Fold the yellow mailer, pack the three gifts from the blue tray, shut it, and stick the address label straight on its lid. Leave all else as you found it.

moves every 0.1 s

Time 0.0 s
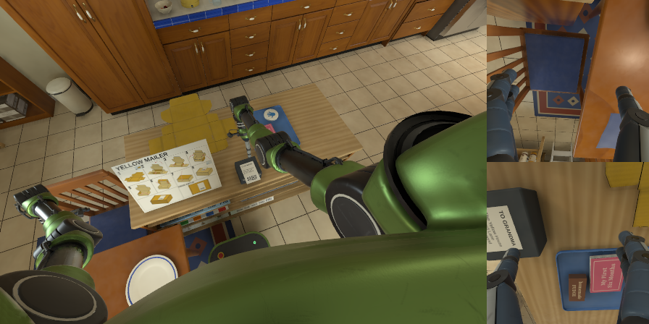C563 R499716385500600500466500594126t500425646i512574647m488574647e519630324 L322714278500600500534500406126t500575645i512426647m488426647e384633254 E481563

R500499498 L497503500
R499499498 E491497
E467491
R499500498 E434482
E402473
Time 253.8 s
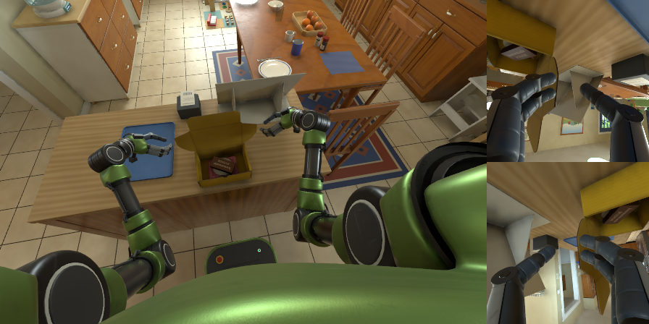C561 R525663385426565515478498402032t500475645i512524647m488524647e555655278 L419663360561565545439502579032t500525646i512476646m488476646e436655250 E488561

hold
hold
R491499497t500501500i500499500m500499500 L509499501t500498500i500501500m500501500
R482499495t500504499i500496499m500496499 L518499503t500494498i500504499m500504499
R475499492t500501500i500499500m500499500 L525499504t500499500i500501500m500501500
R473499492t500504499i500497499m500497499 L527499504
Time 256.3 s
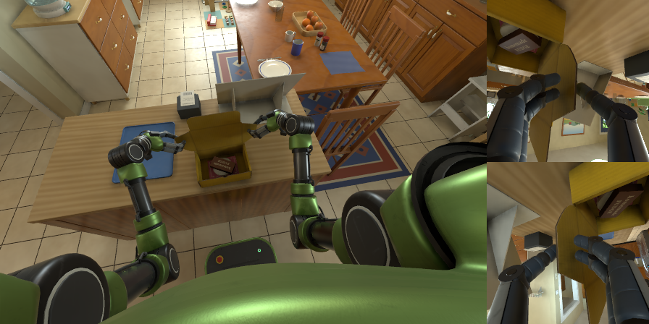C561 R510663381426565516478498403016t500483646i512515647m488516647e552655274 L433662363560565546439502579018t500518645i512482646m488483646e440656248 E488561

Rt500505500i500494500m500494500 Lt500495500i500504500m500505500
Rt500505500i500494499m500494499 Lt500495500i500504500m500505500
Rt500505500i500494499m500493499 Lt500495500i500504500m500505500
Rt500505500i500494500m500499500 Lt500495500i500504500m500505500
Rt500500499i500495500m500499499 Lt500495500i500504500m500505500
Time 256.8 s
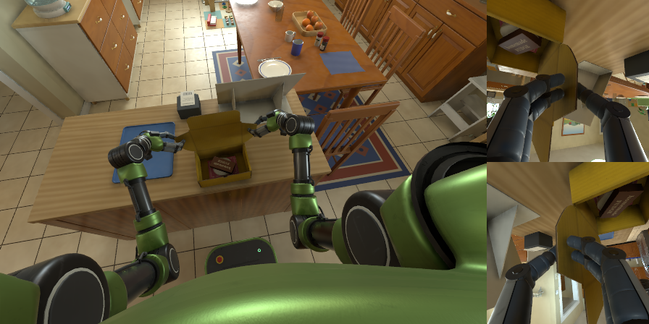C561 R510663381426565516478498402004t500488646i512507647m488512648e552655274 L433662363560565546439501579006t500511646i512488646m488489647e440656248 E488561

Rt500509496i500495497m500491496 Lt500501500i500504501m500500499
Rt500518490i500489493m500483492 Li500504500m500500499
Rt500525486i500484490m500477489 Lt500501499i500505500
Lt500494498i500503499m500504499
Rt500522488m500479490 Lt500484493i500509495m500511496
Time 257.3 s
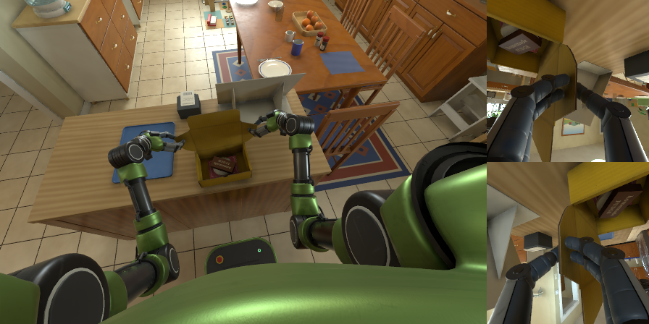C561 R510663381425565515478498402000t500491644i512504645m488509646e552655274 L433662363560565546439502579002t500510645i512494646m488489646e440656248 E488561

Lt500476487i500515491m500518492
Rt500521488 Lt500476486i500517491m500520490
Lt500478487m500520490
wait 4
R501499498 L500499498500499500500
R501499493500505500500 L502499493500494500500
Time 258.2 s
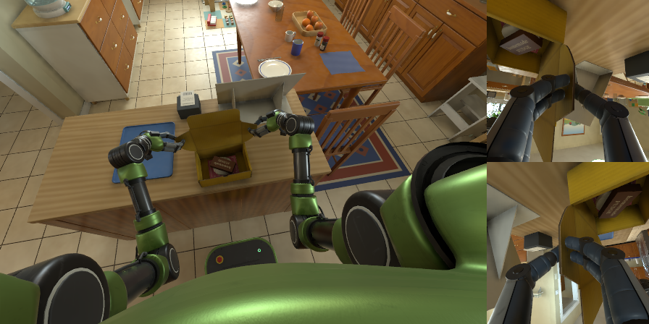C561 R510663381425565515478498402000t500491644i512504645m488509646e552655274 L433663363561565545439502579000t500508644i512495645m488490646e440656248 E488561

R501499488500510500500 L504499488500488500500
R501499482501514500500 L506499484501484500500
R499499480502517500500 L509499482502483501500
R498499479503518500500 L511499483503483501500
R495500480503518501500 L513500484503483501500
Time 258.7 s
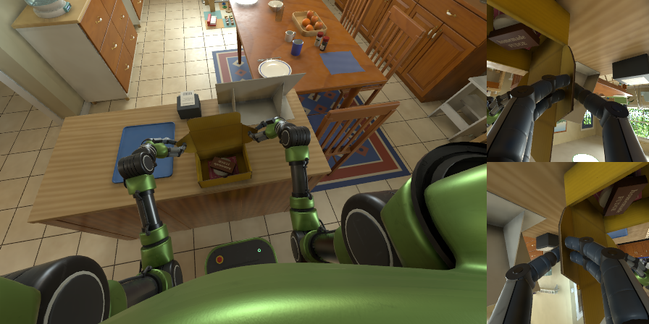C561 R511663375430565531459500409000t500492644i512504645m488508646e552657261 L436663358549565558423500564000t500508644i512495645m488491646e444657236 E488561

R493500480503518501500 L514501486503483500500
R490501481503517501500 L516501487503483500500
R488501482503517501500 L517501489504483500500
R487501484503517502500 L518501491504483500500
R486501485503517502500t500520489i500482491m500483491 L519501493504483499500
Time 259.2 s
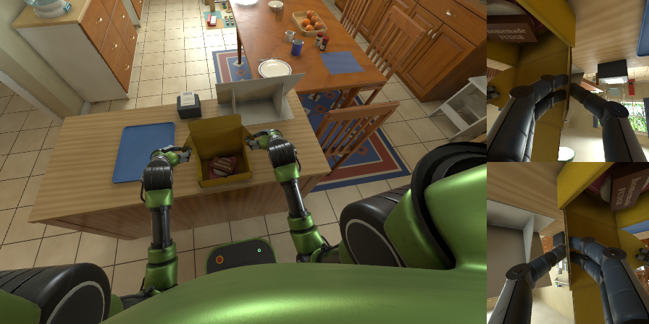C561 R508663368441562551436502423000t500492643i512507645m488506645e556656248 L441663353531562572409497542000t500507644i512493646m488493645e446656224 E488561

R485501487503517502500 L519501494503483499500i500519490m500516492
R483501488503517502500i500480490m500485492 L519501496503483499500
R483501490504517502500i500479489 L519501498504484500500
R482501492504514502500 L519501500504487500500t500480489i500522489m500514492
R483501493504510502500i500477488m500487493 L517501501505491500500
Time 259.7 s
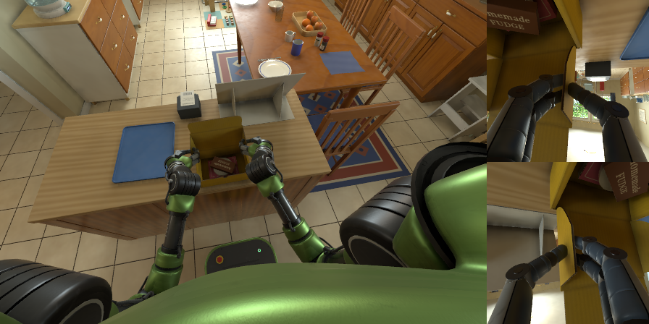C561 R502664364455558568418503442000t500492643i512509647m488504645e560656248 L448664352513558580402496518000t500507643i512491647m488495645e442656222 E488561

R489503492508502502500 L512503497508498501500
R496507489513495502500t500519490i500475487 L507507492512506504500i500525486m500512493
R502511486516489500500 L503511487515511506500
R505513485518486499500 L502513485517514508500
R505515486519486499500 L501514485518514509500i500527485m500511494
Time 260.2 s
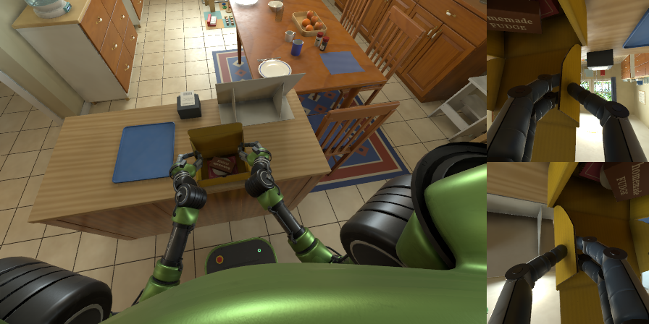C561 R501666360450544575421512440000t500492643i512509647m488503645e567654240 L450666349514544589403488521000t500507643i512489647m488496644e439654212 E488561

R505516487520487499500i500474486m500489494 L501516486518513509500
R504518488521488498500 L501517487518512510500
R503518488520488497500 L502518488517512511500
R502518489518490497500 L503518489515510510500
R501517491516492498500i500474485m500490494 L503516492513508509500t500480490i500528484m500510495
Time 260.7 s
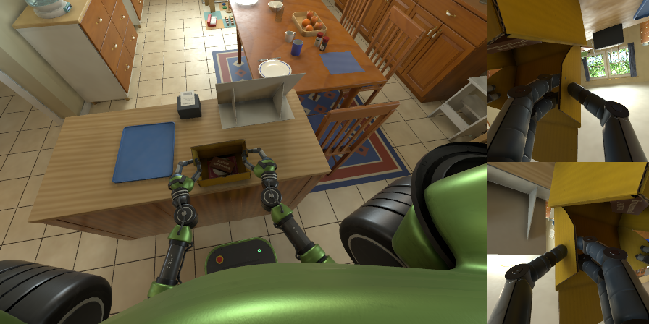C561 R504672356439523576431532435000t500491643i512510648m488503645e571650230 L449673344523523594410468530000t500507643i512489648m488496644e440650202 E488561

R500515494513494498500 L503514494511506507500
R499513495510495498500i500475486 L503512496509505506500i500525486
R499509497507496498500 L503508498506504504500
hold
R498504499 Lt500481490i500528485
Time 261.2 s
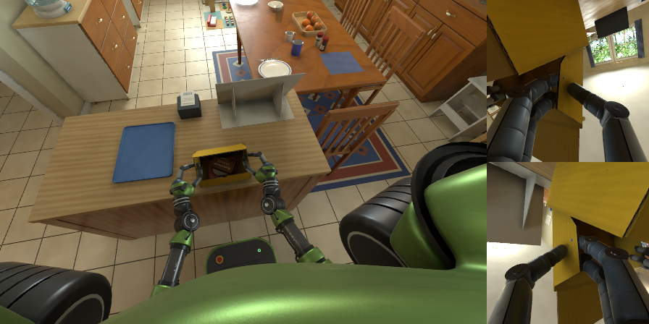C561 R505676354435512575434541437000t500492643i512512648m488504645e570650229 L450676342527512595414459530000t500507643i512487648m488495645e441650202 E488561

hold
Rt500519491
Lt500485493i500522489m500508496
Lt500495498i500508497m500503499
L501502501t500501500i500499500m500499500
L501501501t500502500i500498500m500498500
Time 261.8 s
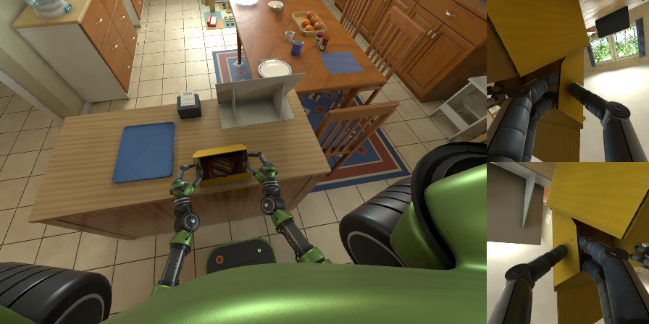C561 R505676354435512575434541437000t500492643i512512648m488504645e570650229 L450676342528513595414459530002t500509643i512486649m488494645e441650201 E488561

Ri500473484m500490494 L501501499t500503500i500497500m500496500
L503498489t500504500i500496499m500495500
L503496478t500511501i500493498m500490500
Rt500518492i500472484 L498494471t500511502i500496499m500490501
L490491471i500499499
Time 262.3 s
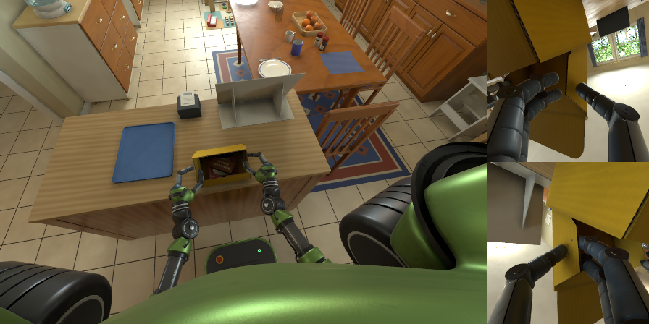C561 R504676354435512575434541437000t500492643i512512648m488504645e569650229 L450675334528513595415458531022t500520645i512480647m488484646e440648196 E488561

L478488476t500502501m500496501
L470487482t500499500
L475491489t500498500
hold
Rt500517492i500471483m500491495
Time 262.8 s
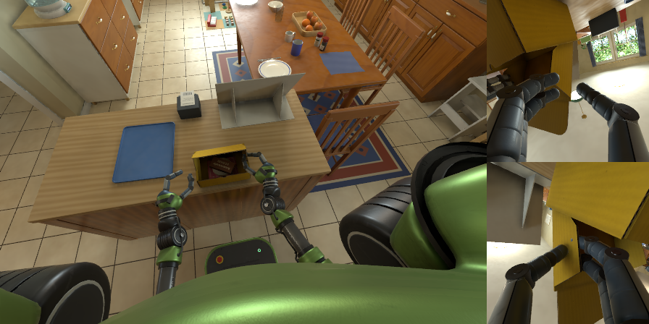C561 R504676354435512575434541437000t500492643i512512648m488504645e569650230 L441671328528513595415458531022t500520645i512480647m488482646e450644189 E488561

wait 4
Ri500471482
L499501500
hold
hold
Rt500517493i500470481 L500500500
hold
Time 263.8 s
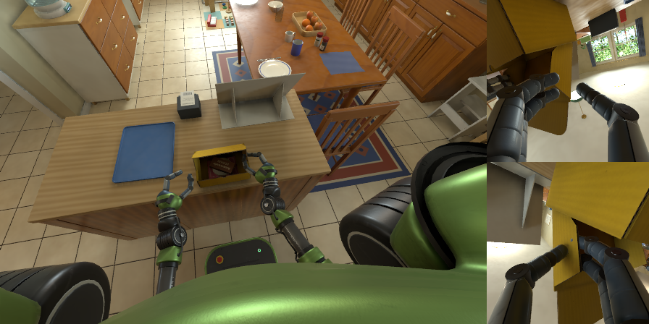C561 R504676354435512575434541437000t500492643i512512648m488504645e569650230 L441672328528513595415458531022t500520645i512480647m488482646e450644189 E488561

hold
L492486503497495506500t500509500i500492500m500491500
L485472508494490512500t500517500i500484500m500482500
L480465517492487515500t500517500i500483500m500482500
Rt500516493i500469480m500492496 L479467525491487514500
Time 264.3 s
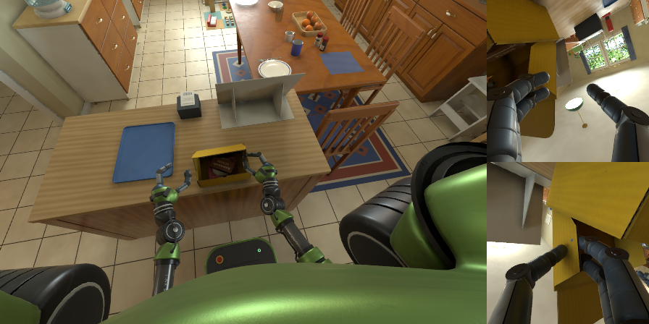C561 R504676354435511575434541437000t500492644i512512648m488504645e569650230 L436663332515522596418449525054t500536646i512465647m488465647e448644189 E488561

L479474537489488512500
L481481547487488510500
L484489557485489508500
L489495563482491506500
L496499565479494503500
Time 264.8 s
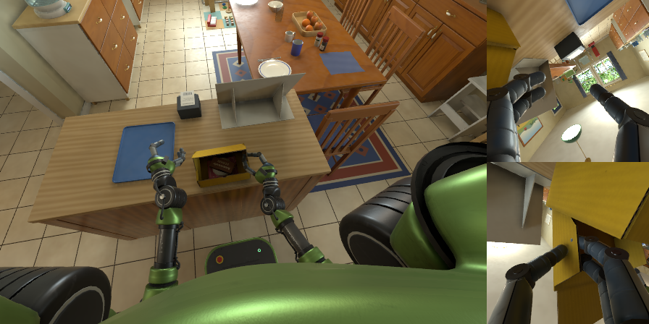C561 R504676354435511575434541437000t500492643i512512648m488504645e569650230 L428657355496543590421444523059t500539646i512462647m488462646e445654211 E488561

L504501563477497502500
L513500558476501501500
L519497551476504500500
L524494543476506500500
L529491535477508500500
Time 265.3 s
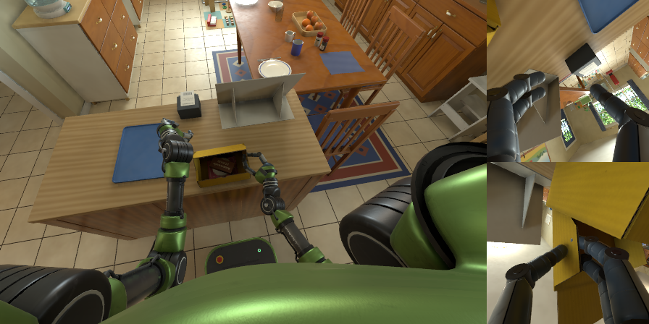C561 R504676354435511575434541437000t500492643i512512648m488504645e569650229 L434657378498571570422455543060t500539646i512462647m488462646e445656247 E488561

L532488526478510501500
L534486518478511501500
Rt500515494m500493496 L535485511479513501500
L536484505480513501500
L537484499481514501500
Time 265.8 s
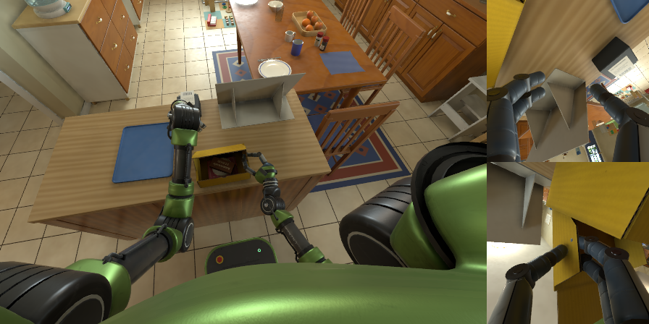C561 R504676354435511575434541437000t500492644i512512648m488504645e569650229 L450651384507590544432472568060t500539646i512462647m488462646e449649271 E488561

L536483493481514502500
L536483487482515502500
L536483482482516502500
L535484477482516502500
L534484473483516503500
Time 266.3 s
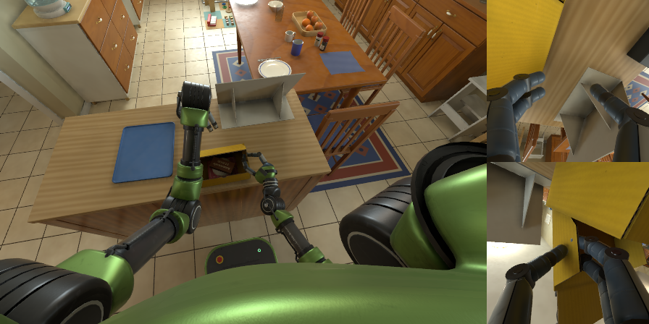C561 R504676353435511575434541437000t500492644i512512648m488504645e569650229 L466645377510598516451491587060t500539646i512462647m488462646e454643283 E488561

L533485468483516504500
L531486464484517504500
L529487459484517504500
L527489456484517504500
L528499460487514503500
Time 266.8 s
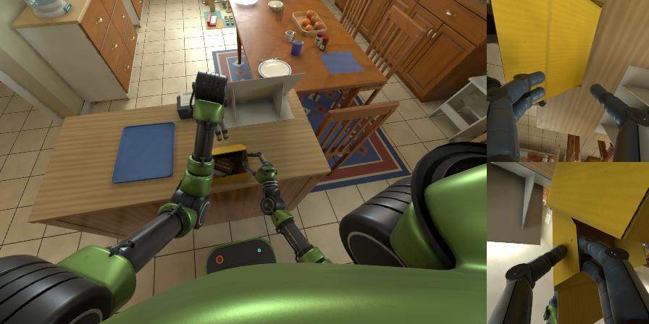C561 R504676353435511575434541437000t500492644i512512648m488504645e569650229 L479639360505599490475511596060t500539646i512462647m488462646e461639287 E488561

L531515473492509502500
Rm500494497 L528523483
L518520488498501500500
L509514488
L504511486
